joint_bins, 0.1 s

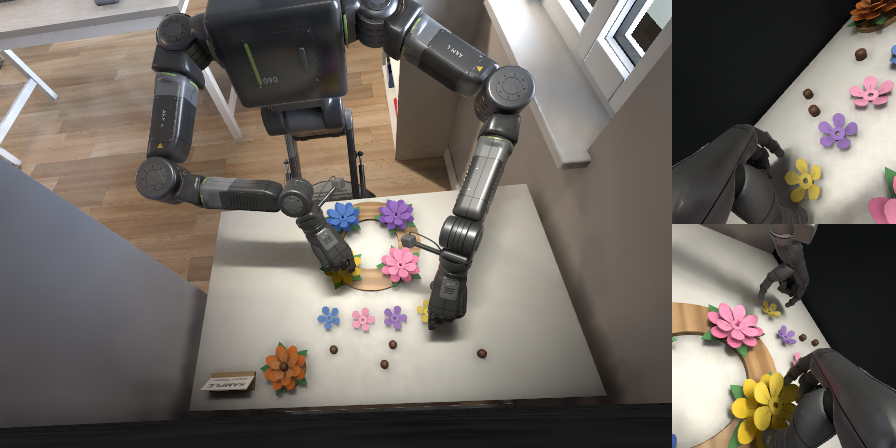R joints 68 15 -91 96 -143 62 -126, 447 86 74, 0 0 -100, 80 60 0, 38, tips 15 10 124, 15 82 126, 6 44 69, -10 41 61, -22 40 55. L joints 70 50 -91 77 67 -35 20, 580 300 45, -1 0 -100, -96 29 1, 45, tips 15 -6 124, 15 -89 125, 6 -43 74, -10 -40 66, -22 -39 59. Torso joints 311. Base. Camera 786 154 868, -49 -8 -87, 4 99 -12

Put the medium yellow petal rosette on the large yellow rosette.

128 128 128 128 128 128 128 62 128 128 128 128 128 128 128 128 128 128 128 128 128 128 128 128 128 128 127 128 128 128 121 128 128 128 128 128 128 128 128 128 128 128 128 128 128 128 128 128 128 128
